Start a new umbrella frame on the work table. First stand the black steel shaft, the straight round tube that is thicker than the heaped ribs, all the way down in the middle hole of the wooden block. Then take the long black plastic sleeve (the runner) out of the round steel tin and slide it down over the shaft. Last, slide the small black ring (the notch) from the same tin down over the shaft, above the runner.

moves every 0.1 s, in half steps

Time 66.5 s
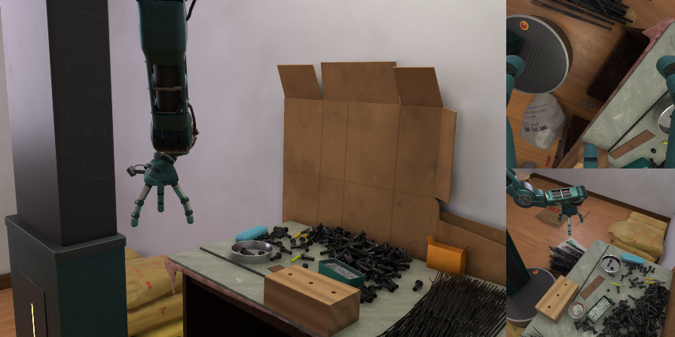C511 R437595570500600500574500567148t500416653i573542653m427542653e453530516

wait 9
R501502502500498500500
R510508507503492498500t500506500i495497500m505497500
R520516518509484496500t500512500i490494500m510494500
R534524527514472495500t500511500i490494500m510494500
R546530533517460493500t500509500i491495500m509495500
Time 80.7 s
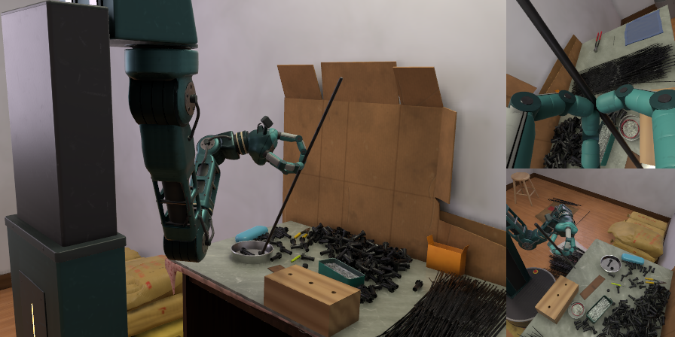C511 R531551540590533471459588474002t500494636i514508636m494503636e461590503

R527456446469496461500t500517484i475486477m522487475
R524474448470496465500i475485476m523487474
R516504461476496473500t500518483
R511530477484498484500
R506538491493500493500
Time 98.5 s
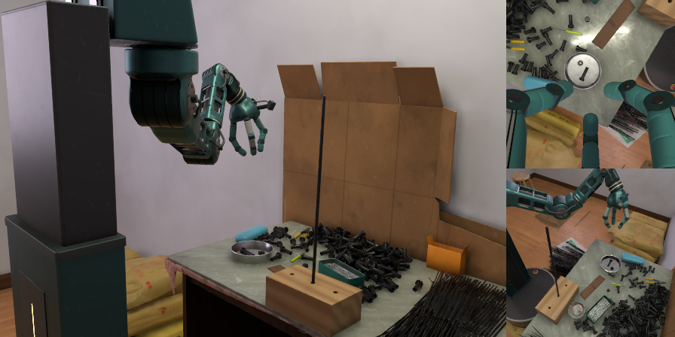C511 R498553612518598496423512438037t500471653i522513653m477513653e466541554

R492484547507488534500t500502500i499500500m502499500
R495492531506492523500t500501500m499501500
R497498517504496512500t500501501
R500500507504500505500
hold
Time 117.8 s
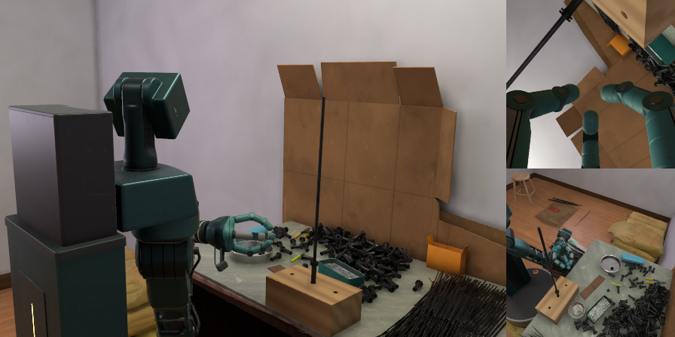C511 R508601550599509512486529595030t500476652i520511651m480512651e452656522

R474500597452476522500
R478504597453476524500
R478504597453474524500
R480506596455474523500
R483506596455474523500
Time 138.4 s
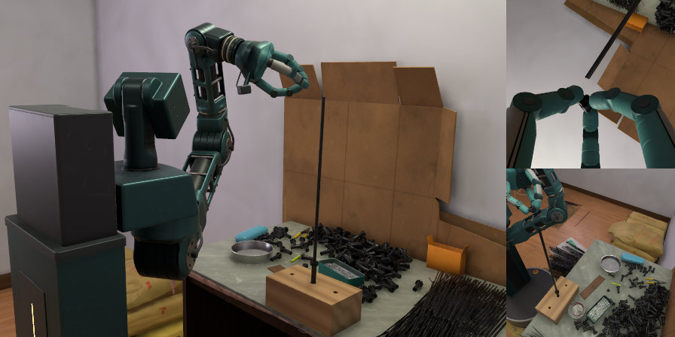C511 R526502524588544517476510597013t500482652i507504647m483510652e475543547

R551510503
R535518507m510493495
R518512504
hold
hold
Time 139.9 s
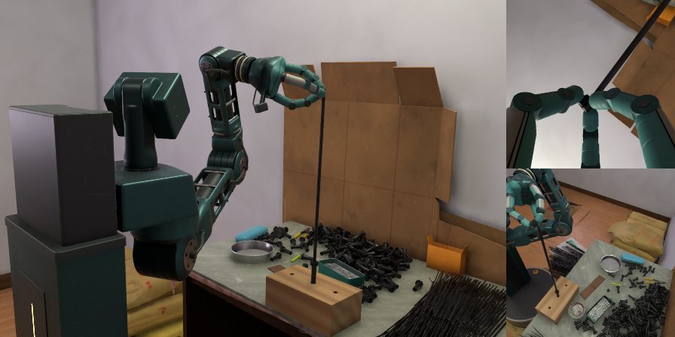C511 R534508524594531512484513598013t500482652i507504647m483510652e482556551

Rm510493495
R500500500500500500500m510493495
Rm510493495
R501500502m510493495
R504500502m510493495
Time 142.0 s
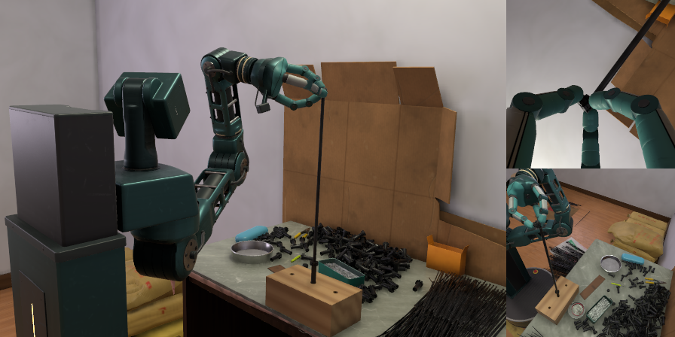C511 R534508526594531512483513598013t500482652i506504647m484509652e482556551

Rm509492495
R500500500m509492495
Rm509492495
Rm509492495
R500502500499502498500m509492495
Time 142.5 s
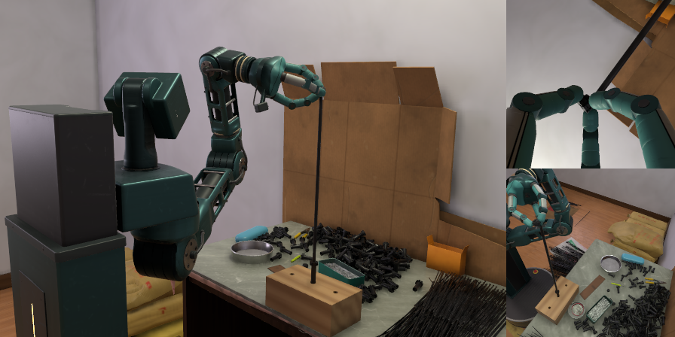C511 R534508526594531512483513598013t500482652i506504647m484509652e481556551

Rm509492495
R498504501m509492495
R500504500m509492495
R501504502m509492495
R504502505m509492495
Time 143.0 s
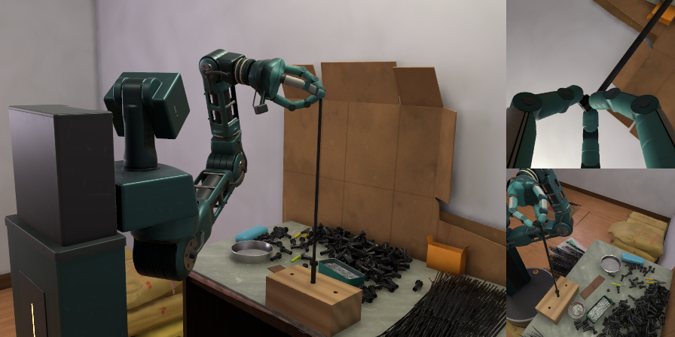C511 R534509526595530511484514598013t500482652i506504647m484509652e481557552

R505500506m508492495
R504500505m508492495
R502500503m508492495
R502500503m508492496
R502500503m508492496
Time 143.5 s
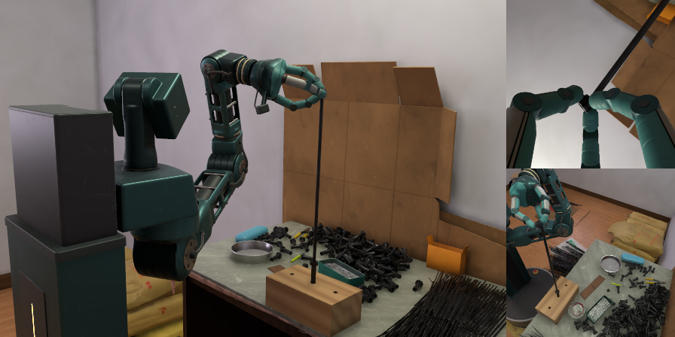C511 R534509527595530511484514598013t500482652i506504647m484510652e482558552

Rm508492496
Rm509492495
Rm509492495
Rm509491495
R500500500496502501500m509491495
R498500501493502500500m509491495
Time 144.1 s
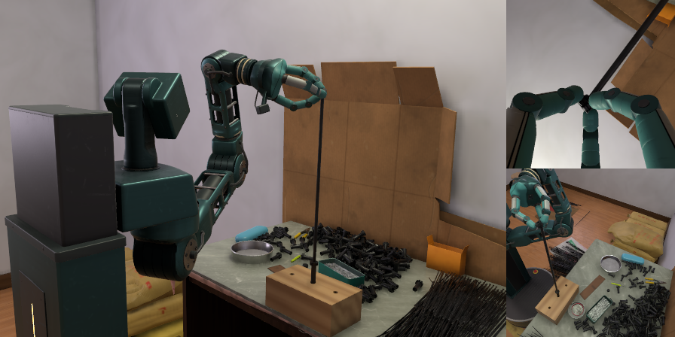C511 R535509527595531511484515598013t500482652i506504647m483510652e482558552

R500500503490502503500m509492495
R501498502489502505500m509492495
R503498500487500507500m509491495
R503498500486500508500m509491495
R501498502486500508500m509491495
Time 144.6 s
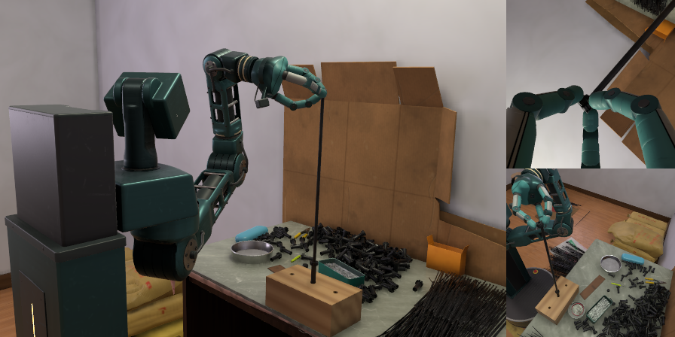C511 R535509528593536506484524596013t500482652i506504647m483510652e482557552

R500500503487500509500m509491495
R501500502489500508500m509491495
R501500502489500508500m509491495
R501500502487500509500m509491495
R501500502486500508500m509491495
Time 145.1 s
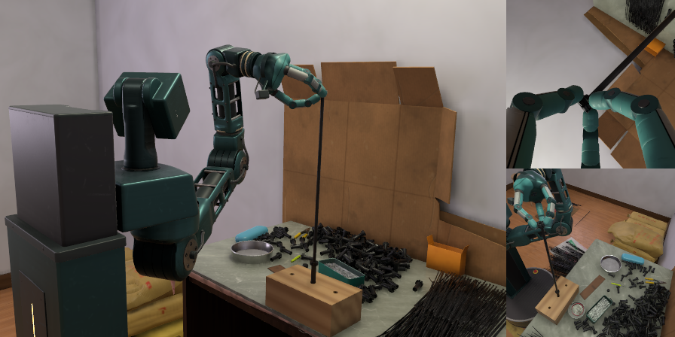C511 R535509528590544502482534592013t500482652i506504647m483510652e482555551

R501500502486500508500m509491495
R502500503489500508500m509491495
R501500502489500508500m509491495
R501500502489500508500m509491495
Rm509491495
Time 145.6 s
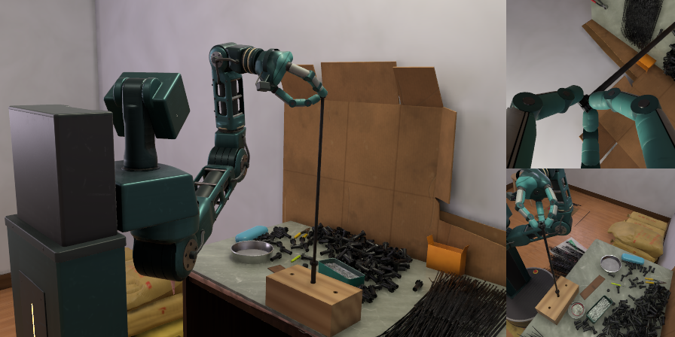C511 R535509529587550496479543588013t500482652i506504647m483510652e483554550

R500500500497500502500m509491495
Rm509491495
Rm509491495
Rm508491495
Rm508491495
Rm508491495
R500502500m508491495
R500504500m508491495
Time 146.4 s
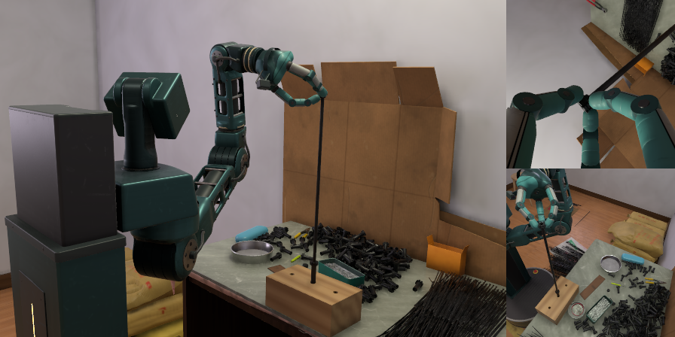C511 R535509529586551495479544587013t500482652i506504647m483510652e483554550

R500510500m508491495
R500514500m508491495
R500522500m508491495
R500528500m508491495
R500540500m508491495
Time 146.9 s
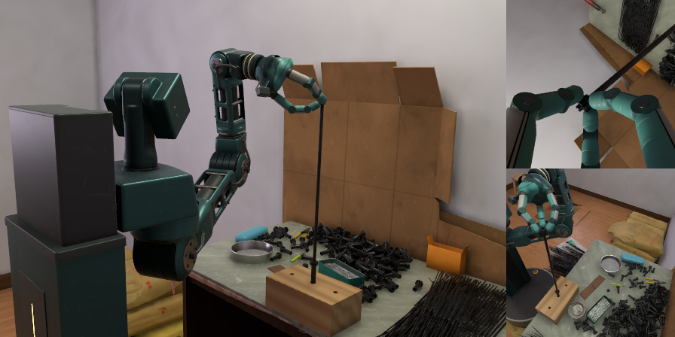C511 R535514529586551495479544587013t500482652i506504647m483510652e483558552

R500554500m508491495
R500572500m508491495
R501588502m508491495
R501598502498500501500m508491495
R502604503m508491495
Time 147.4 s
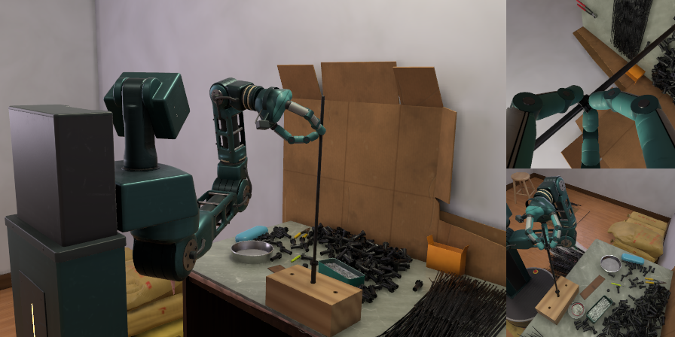C511 R535533529586550496479544587013t500482652i506504647m484510652e484578555

R504604502m508491495
R504606502498500504500m508491495
R501606502m508491495
R500606500m508491495
R500604500m508491495
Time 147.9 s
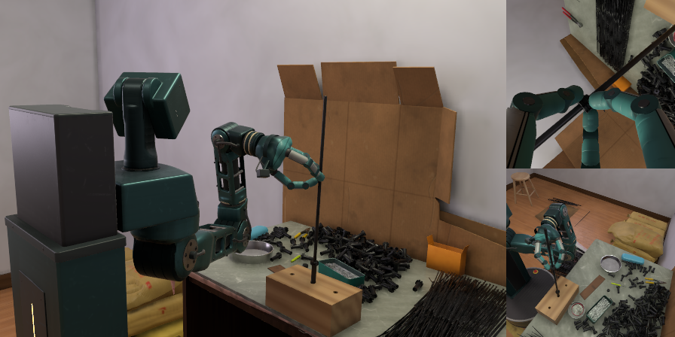C511 R536561529586551495478545586013t500482652i506504647m484510652e484605553

R499604498m508491495
R499606498m508491495
R496606498498500501500m508491495
R496602498m508491495
R498596497m508491495
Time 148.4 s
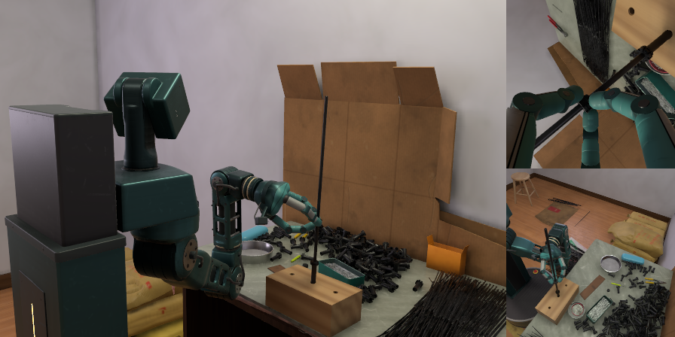C511 R535588529586551495478546586013t500482652i506504647m484510652e480633541

R499588498m508491495
R499572498m508491495
R499556498m508491495
R499540498m508491495
R499526498t500505498m504495497
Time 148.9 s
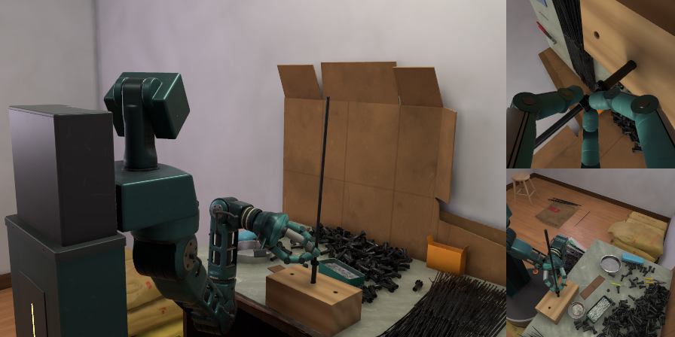C511 R535606528586551495478546586013t500482652i506504647m484510652e475648529

Rt500501500m500499500
Rt500499500i501501500m499500500
R500500500t500498500i502501501m499500500
Rt500498500i503502501m499501500
Rt500498500i504502501m498501500
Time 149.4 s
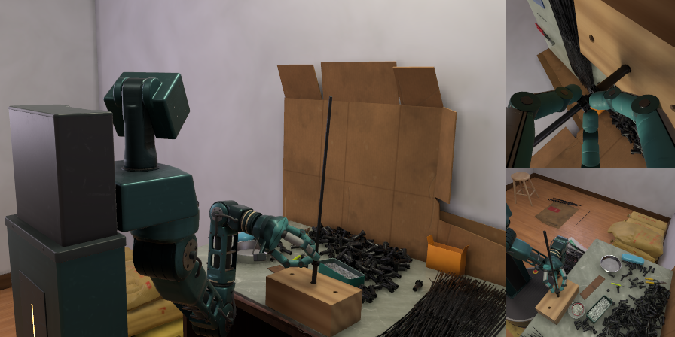C511 R535607528586552495478546586017t500479653i507504647m481511653e475649528

Rt500492500i513507503m494504500
Rt500493500i516509505
Ri518511506m496502500
Ri509505503
Ri503502501
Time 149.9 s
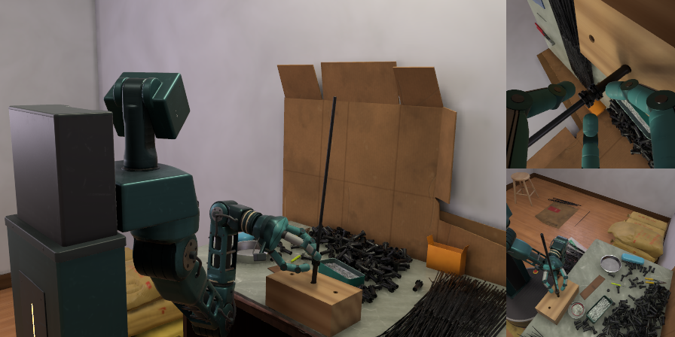C511 R535607528585552495478546586040t500472653i525514652m476514653e475649528

Ri499500500
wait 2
R488498501t500495500i504502500m496502500
R477494502t500490500i509505500m491505500
R461488504
R451482503
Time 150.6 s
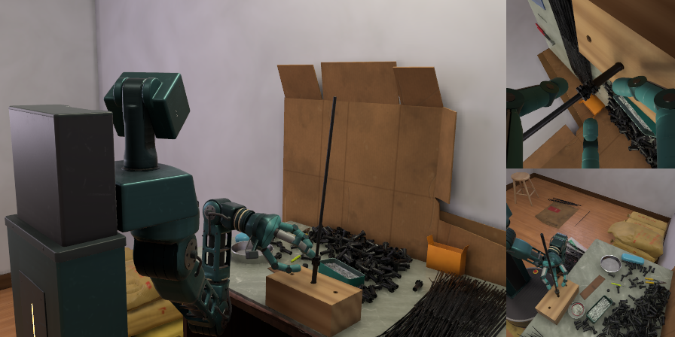C511 R529606529586552495478546586057t500463653i532519652m468518653e472648530

R442470505
R436460504
R439456504
R446460504
R460468502
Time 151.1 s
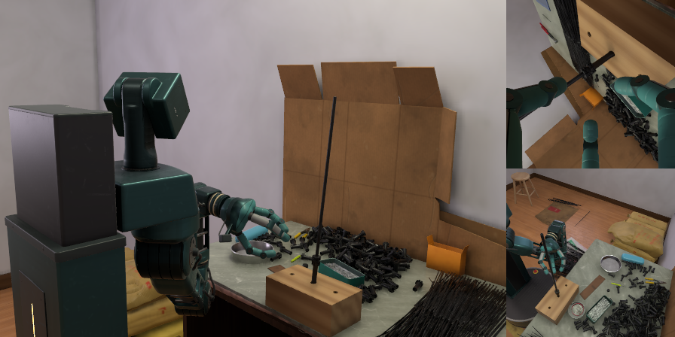C511 R514596530585552495477545586060t500462653i533519652m467519653e461641539

R471478501
R486488501
hold
hold
hold
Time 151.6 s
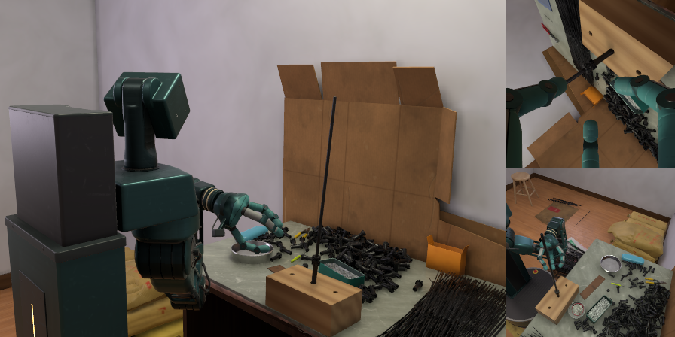C511 R511594530585552495478546586060t500462653i533519652m467519653e457638542

hold
hold
hold
hold
hold
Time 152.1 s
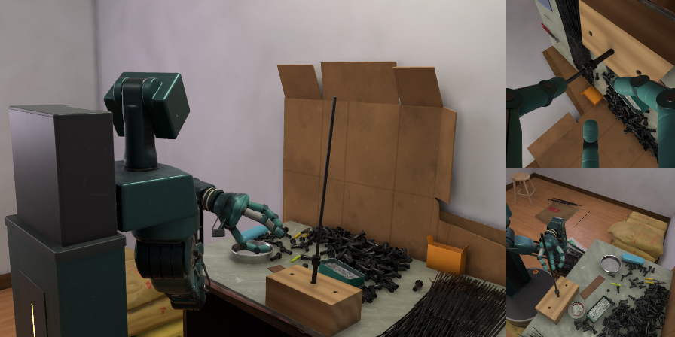C511 R511594530586552495478546586060t500462653i533519652m467519653e457638542

done
